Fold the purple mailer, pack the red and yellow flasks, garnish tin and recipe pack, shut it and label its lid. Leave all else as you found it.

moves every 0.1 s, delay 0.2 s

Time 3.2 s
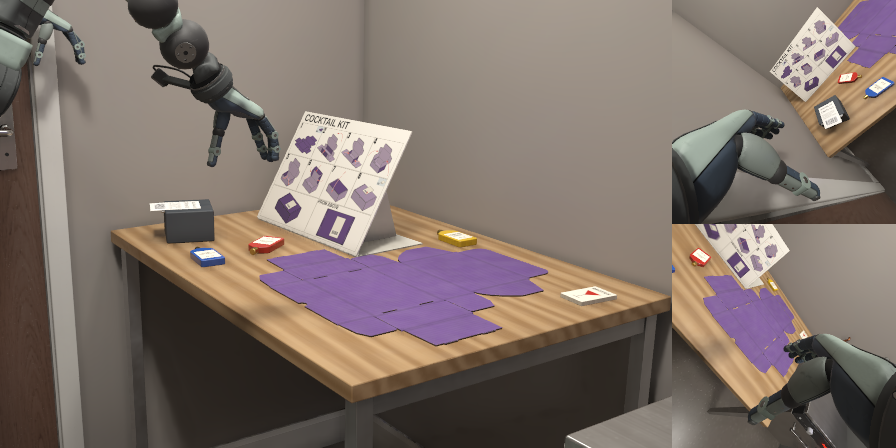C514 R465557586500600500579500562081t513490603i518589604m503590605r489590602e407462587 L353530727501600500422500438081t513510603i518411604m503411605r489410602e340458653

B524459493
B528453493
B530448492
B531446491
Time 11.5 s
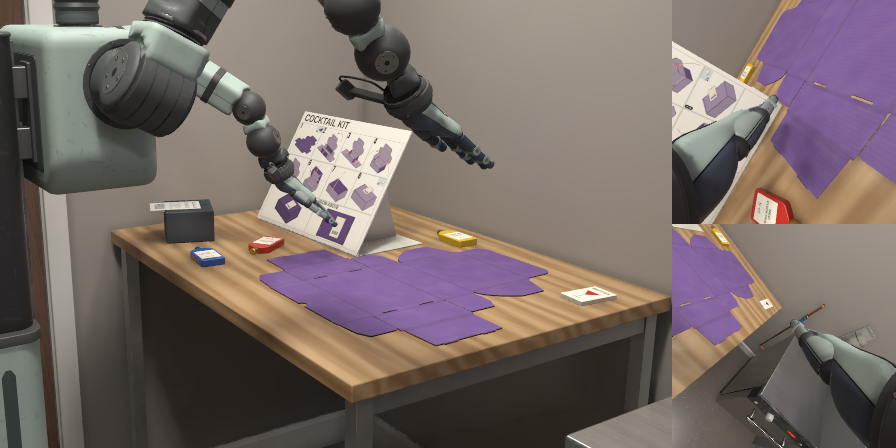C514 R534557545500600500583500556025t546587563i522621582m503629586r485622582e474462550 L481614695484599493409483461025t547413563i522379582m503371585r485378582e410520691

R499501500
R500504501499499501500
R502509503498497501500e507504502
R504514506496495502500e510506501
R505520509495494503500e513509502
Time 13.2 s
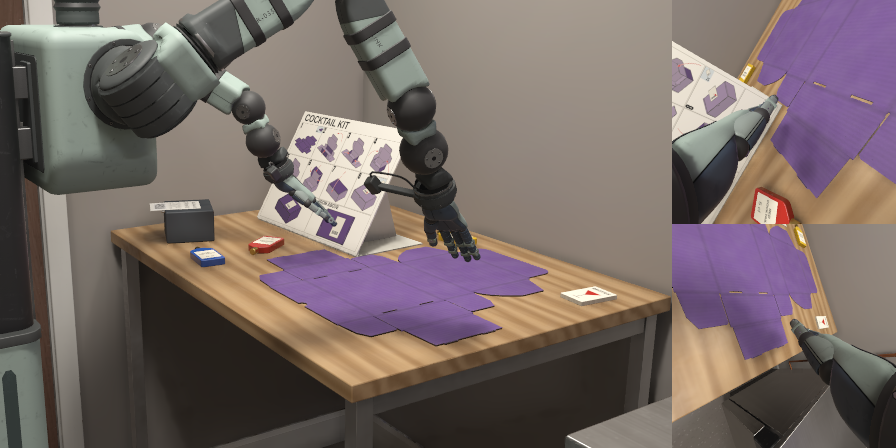C514 R541602580495598478552521583025t546587563i522621582m503629586r485622582e502490553 L481614695484599493409483461025t547413563i522379582m503371585r485378582e410520691

R503518537503501499500e515533496
R504513532503503499500e513532495
R506510525503505499500e511531494
R508507519503507500500e509529493
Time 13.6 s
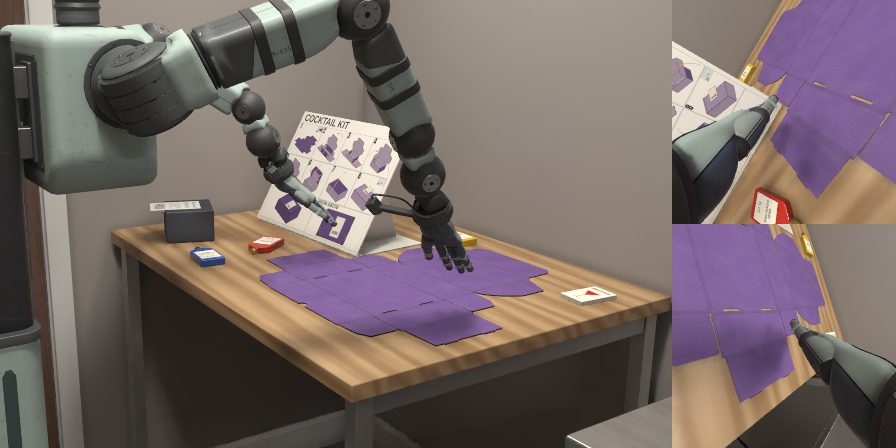C514 R543611598496598482552518584025t546587563i522621582m503629586r485622582e508504551 L481614695484599493409483461025t547413563i522379582m503371585r485378582e410520691

R509505513503508501500e507526494
R509504508502508501500e506525494
R509503503501508501500e505523494
R509502499501508502500e503518496
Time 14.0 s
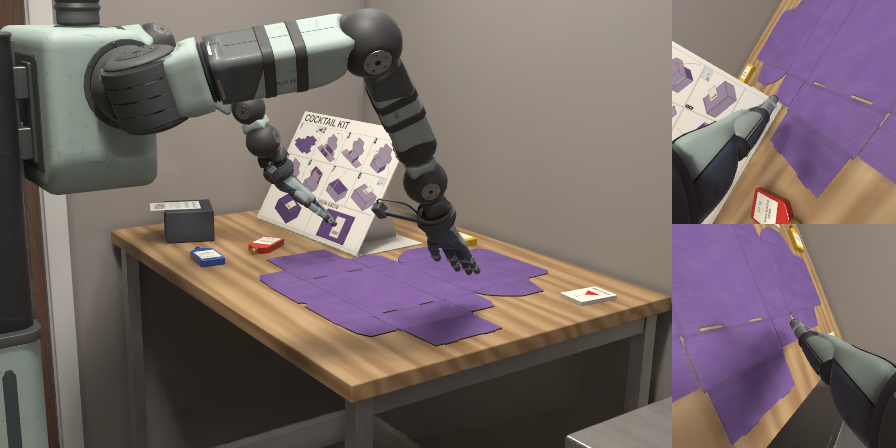C514 R547615606494599486561515578025t546587563i522621582m503629586r485622582e512515547 L481614695484599493409483461025t547413563i522379582m503371585r485378582e409520691

R508502497500507502500e502517496
R506502496500506501500e501513497
R504501496500505501500e501511498
R502500496500503501500
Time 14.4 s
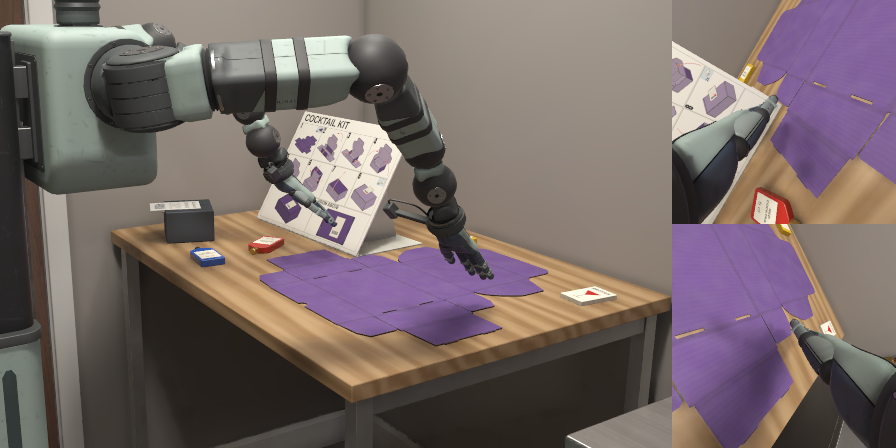C514 R551616605489599487569517571025t546587563i522621582m503629586r485622582e513521544 L481614695484599493409483461025t547413563i522379582m503371585r485378582e409520691

hold
R500500499
hold
hold
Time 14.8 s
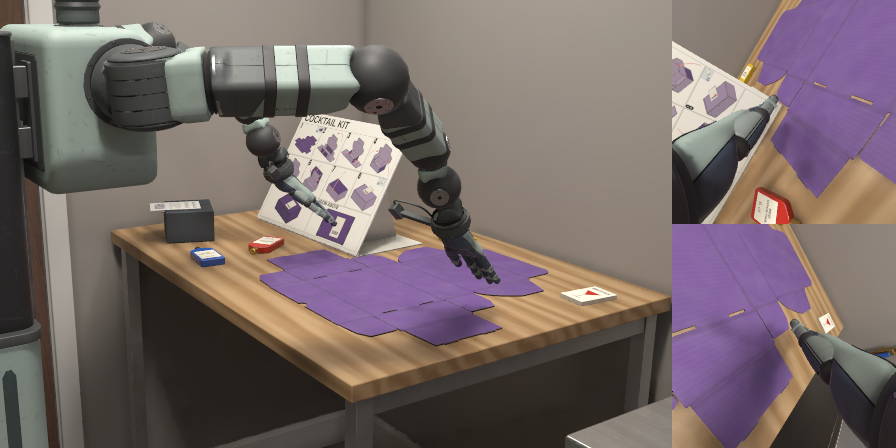C514 R552617604487598488571517568025t546587563i522621582m503629586r485622582e513523543 L481614695484599493409483461025t547413563i522379582m503371585r485378582e410520691

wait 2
R498499499
R498498498500501500500
hold
R499499499
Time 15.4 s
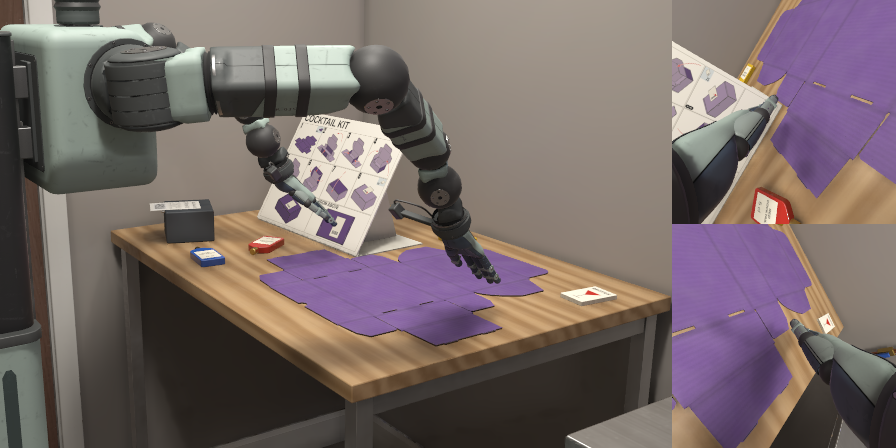C514 R552616604487598488571517568025t546587563i522621582m503629586r485622582e513522543 L481614695484599493409483461025t547413563i522379582m503371585r485378582e410520691

hold
hold
R497512498 L506515503
R496525497 L513530507500501501500
R497529497 L512534507
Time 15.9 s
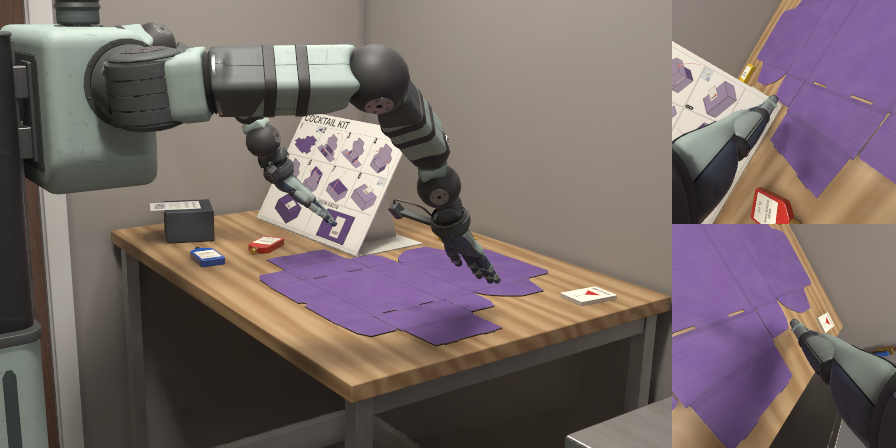C514 R551620603487598488572518567025t546587563i522621582m503629586r485622582e513524543 L483618696484598493409482462025t547413563i522379582m503371585r485378582e411522691

R497526497 L507530504501500500500
R497520497501501500500 L502523501
R497514498 L499514500
R497507498 L498507499
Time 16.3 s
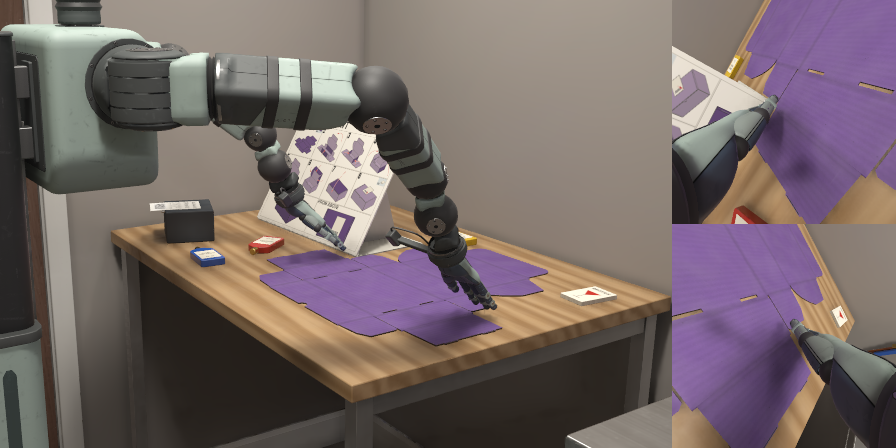C514 R551631603487598489572517567025t546587563i522621582m503629586r485622582e513531545 L486631698483598493409482462025t547413563i522379582m503371585r485378582e418531687

hold
Lm501500500
hold
R499500500
Rm501499500 Lm501501501
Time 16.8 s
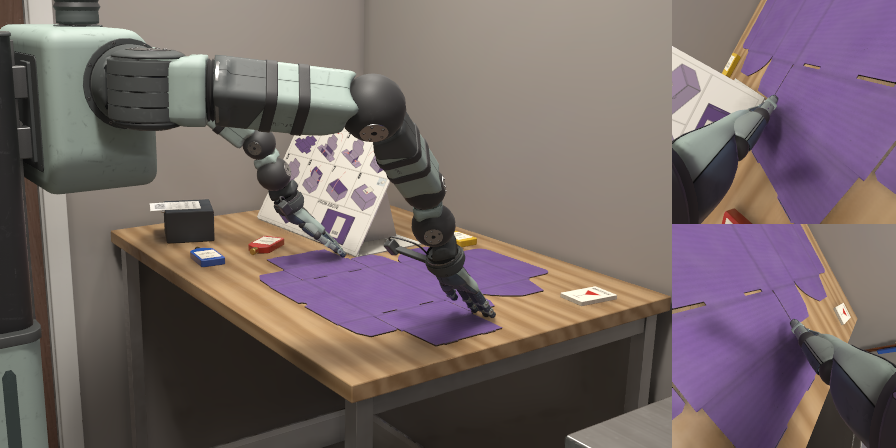C514 R551632603487599489573517567026t546587563i522621582m503630585r485622582e512532545 L486632698484598494409483462026t547413563i522379582m503370584r485378582e419533687

R497500498
R492500495 L498500499m501502502
R484499490 L490499494m501503503
R475499483m500501500e502496480 L478499486e485496509
R469499479m500499502e502496477 L469499480e477497512
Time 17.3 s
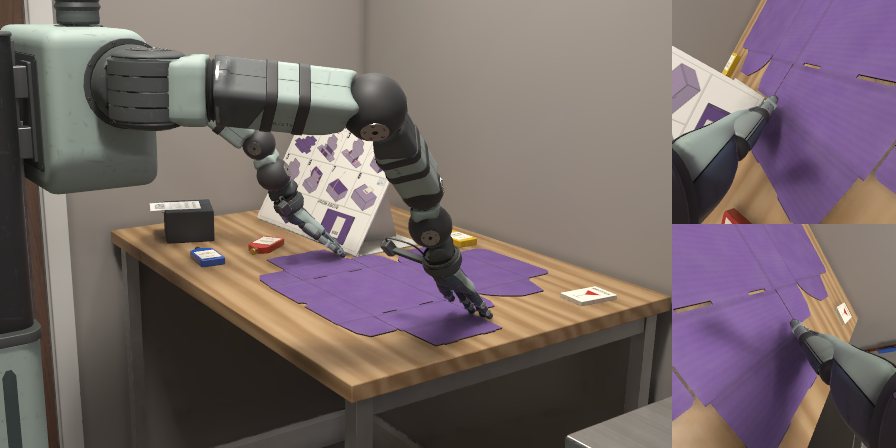C514 R547632601487599489573517567026t546587563i522621582m504630584r485622582e513531543 L485632697484599494409483462026t547413563i522379581m504370584r485378582e417532687

R467499479e501496479 L467499479m500503503e477496511
R468499480m500497503e500498481 L468500479
R469500480 L468500479m500503504
R468500479m500498502 L468500479m500503504
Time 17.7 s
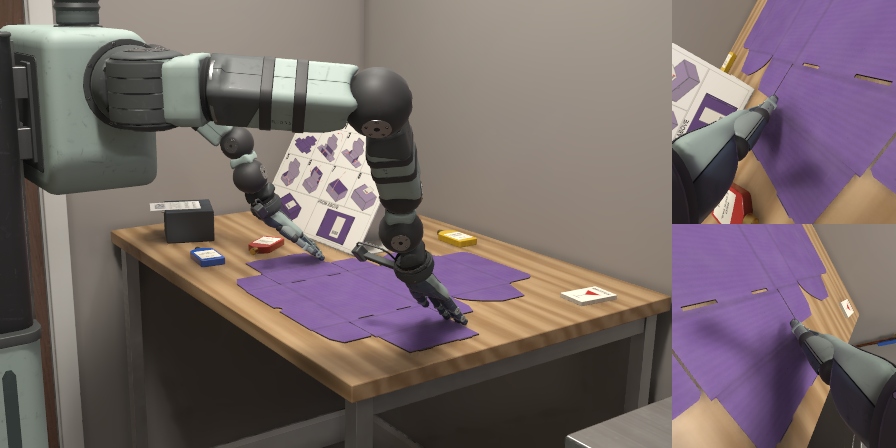C514 R534632592488599489573517567026t546587563i522621582m504630585r485622582e513529532 L471631688484599494409483462025t547413563i522379581m504372586r485378582e407530692

R467500479 L467500479m500503503
R468500479m500498503 L467500480m500502503
R468500479 L467500479m500502502
R468500480m500497503 L468501479m500502502
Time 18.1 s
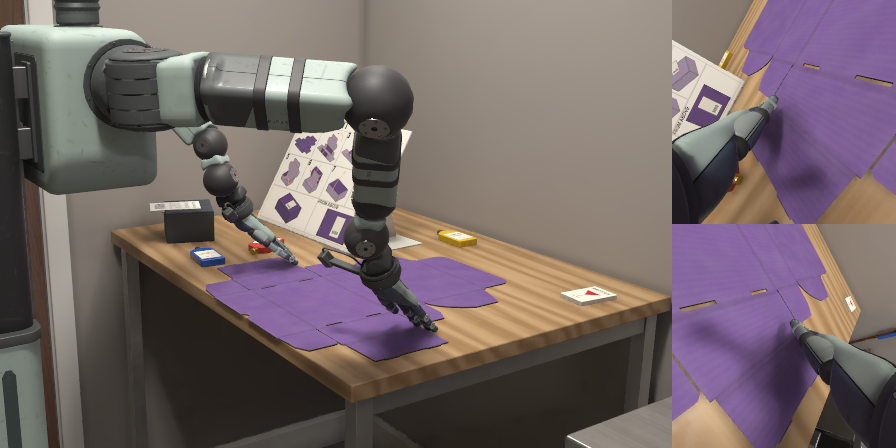C514 R518632582488599489573517567026t546587563i522621582m504630585r485622582e513528523 L455631678484599494409483462025t547413563i522379581m504371586r485378582e398528695

R469500479m500498502e495506482 L468500480m500501501e480504502
R468500479m500498502 L468500480m500502502e478505503
R468500479 L468500480e480504502
R473500483 L473500483e483504501
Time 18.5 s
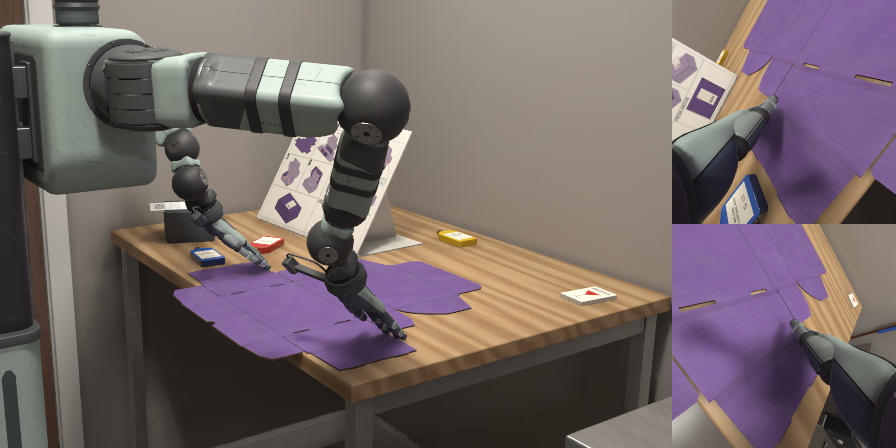C514 R506632574488599489573517567025t546587563i522621582m504629586r485622582e511529515 L443631671484599494409483462025t547413563i522379581m504371586r485378582e388530697

R480500488 L481500488
R489500492 L489501493
R496500497 L495501497m500501501
R500496500 L499495500
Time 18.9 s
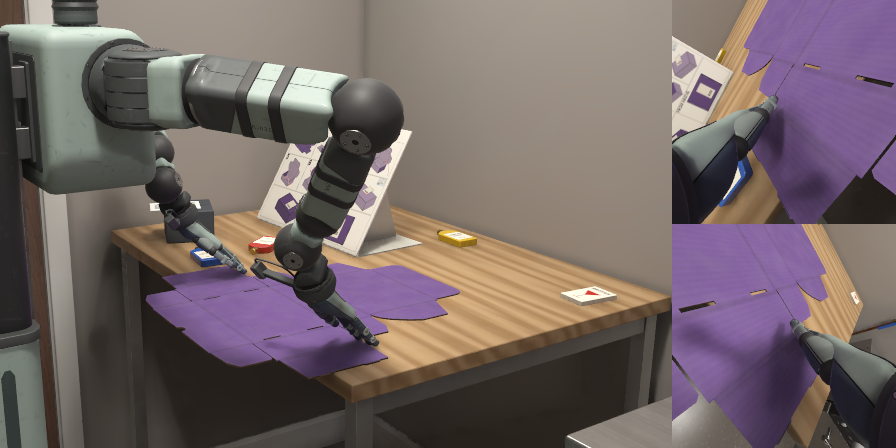C514 R497632569488599489573517567025t546587563i522621582m504628586r485622582e509531510 L434631665484599494409483462025t547413563i522379581m503372586r485378582e382531697

R503486502 L503486502
R504484502m500500501 L504484503m501500500
R502491501m500501499 L502491502m500499499
hold
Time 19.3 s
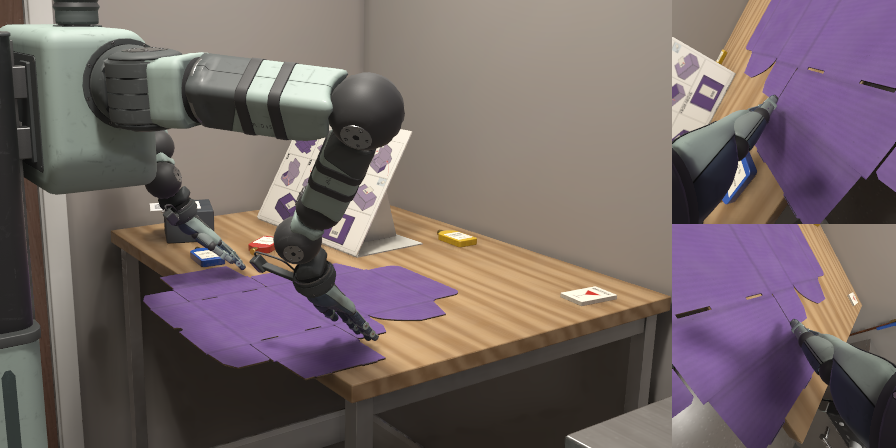C514 R498628569487599489573517567025t546587563i522621582m504628587r485622582e509528509 L435627666484598494409483462024t547413563i522379581m504373587r485378582e381528697

R500499500m500500499 Lm500499499
Rm500499500
Rm500499500
Rm500503496
